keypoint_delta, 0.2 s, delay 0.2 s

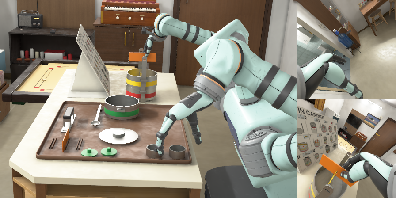R 11 428 1846, -28 96 9, -11 -12 99, 0, tips 12 34 103, 20 44 105, 4 43 105. L 81 372 803, 0 100 0, 86 0 52, 81, tips 13 10 103, 18 -89 104, 3 -90 105. Base. Camera 640, 2 33 95, 100 -5 0

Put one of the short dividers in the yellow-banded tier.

R504545504502500502503500502t502521490i497489495m501488493 L500500500
